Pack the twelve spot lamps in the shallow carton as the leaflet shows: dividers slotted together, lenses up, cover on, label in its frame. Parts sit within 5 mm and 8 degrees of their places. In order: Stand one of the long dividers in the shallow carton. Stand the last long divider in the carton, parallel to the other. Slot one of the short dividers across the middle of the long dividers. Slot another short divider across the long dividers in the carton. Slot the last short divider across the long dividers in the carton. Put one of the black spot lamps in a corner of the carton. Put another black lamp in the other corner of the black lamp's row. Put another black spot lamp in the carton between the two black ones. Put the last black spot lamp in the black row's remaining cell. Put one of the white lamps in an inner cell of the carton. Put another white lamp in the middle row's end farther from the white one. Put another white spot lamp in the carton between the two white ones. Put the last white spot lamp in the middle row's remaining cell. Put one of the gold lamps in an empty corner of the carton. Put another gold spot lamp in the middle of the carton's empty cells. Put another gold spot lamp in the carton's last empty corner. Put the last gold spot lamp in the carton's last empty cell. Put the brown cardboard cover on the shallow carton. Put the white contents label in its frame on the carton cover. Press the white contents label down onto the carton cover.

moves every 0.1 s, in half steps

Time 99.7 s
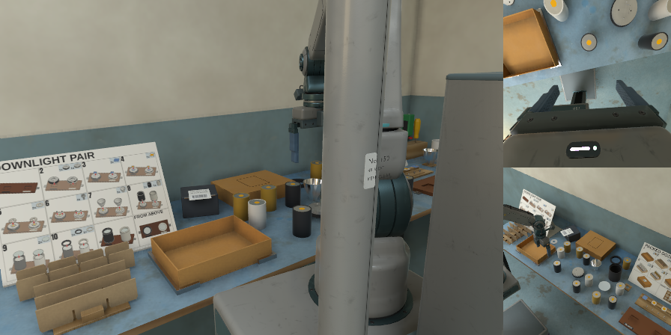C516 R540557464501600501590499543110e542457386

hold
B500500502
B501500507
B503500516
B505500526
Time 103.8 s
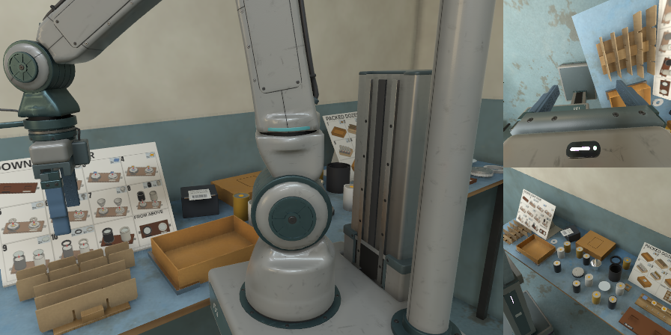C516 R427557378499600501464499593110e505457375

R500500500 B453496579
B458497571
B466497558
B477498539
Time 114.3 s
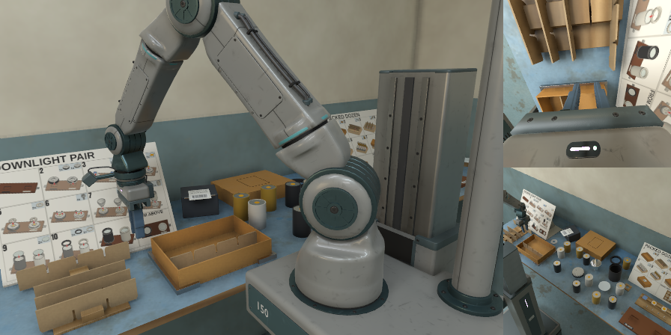C516 R427595441500600500445500584026e480477404

R389496484
R390498486
R392498485
R396500486
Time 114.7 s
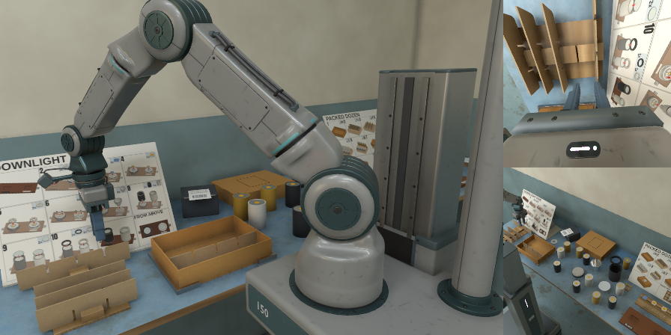C516 R405594438500600500445500584026e469486403

R416510488
R447524492
R475528495
R491516499
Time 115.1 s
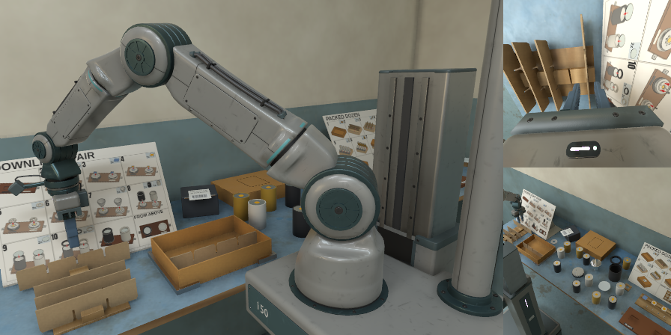C516 R392597436500600500445500584026e461495403

hold
hold
hold
R503526501
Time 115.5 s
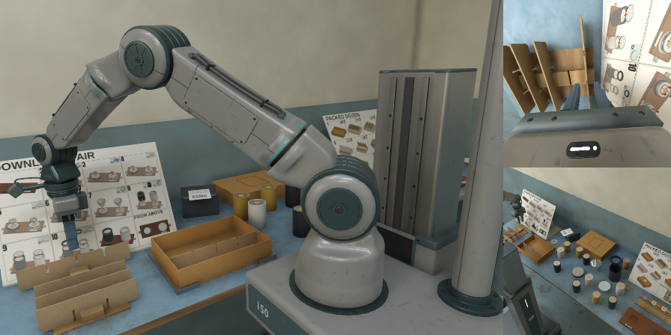C516 R392598436500600500445500584026e461495404

R505552503
R504562501
R503546501
R502524499
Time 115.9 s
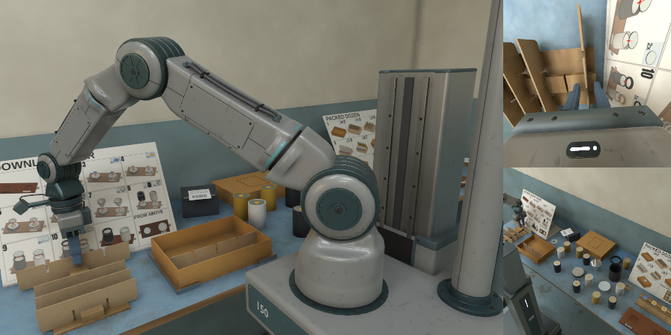C516 R393608437500600500445500584026e458500405

hold
hold
hold
hold
R500500500500500500474
